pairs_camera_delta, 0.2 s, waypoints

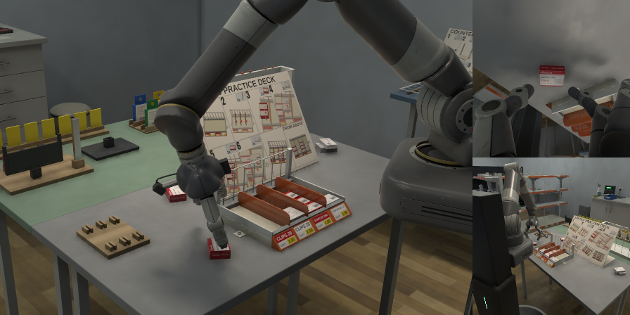R -39 153 1259, 27 86 43, -15 -40 90, 66, tips 0 -45 176, 30 125 157, 0 44 178, -30 124 157. Base. Camera 680, 3 -93 -37

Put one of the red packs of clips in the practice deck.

position x=-2 y=+17 z=+8 rotation rx=+0.1 ry=+0.3 rz=+0.3 grip=-1 thumb thumb_x=+0 thumb_y=+2 thumb_z=+0 index index_x=+0 index_y=+0 index_z=+0 middle middle_x=+0 middle_y=-2 middle_z=+0 ring ring_x=+0 ring_y=+0 ring_z=+0 | base forward=+1 left=+0 turn_left=+0.0
